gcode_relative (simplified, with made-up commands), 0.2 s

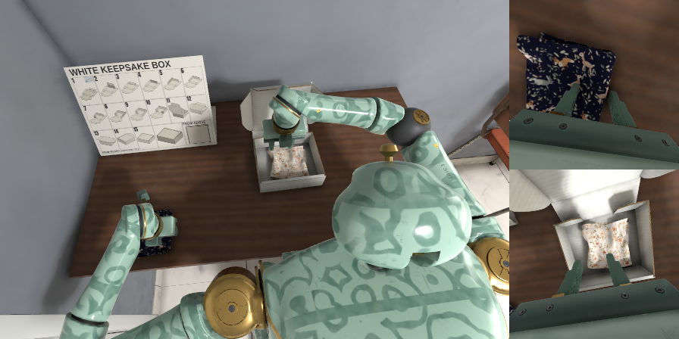R 544 75 132, 17 -1 -99, -1 -100 0, 44. L 359 454 16, 17 5 -98, -2 -100 -6, 53. Base. Camera 108 194 764, 50 -4 -87, -13 -99 -2

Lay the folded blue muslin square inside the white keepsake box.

T2 G91 G1 X0.4 Y1.1 Z-1.3
